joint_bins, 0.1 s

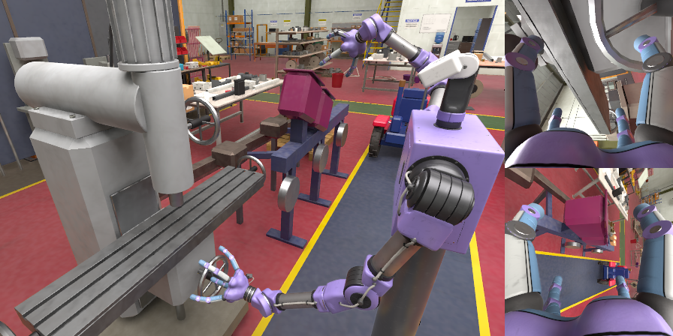R joints 38 112 106 -141 103 -90, 466 -696 1533, 60 -62 -50, -57 -77 28, 195, tips 0 -110 179, 109 0 179, 0 109 179, -109 0 179. L joints 13 -2 45 -14 48 13, 738 234 760, 99 -2 15, 12 -44 -89, 195, tips 0 110 179, 110 0 179, 0 -110 179, -110 0 179. Camera 178 953 1679, 39 -81 -44, -90 -43 -2

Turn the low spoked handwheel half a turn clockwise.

128 128 128 128 128 128 255 128 128 128 128 128 128 128 128 128 128 128 128 132 128 123 121 131 129 255 128 128 128 128 128 128 128 128 128 128 128 128
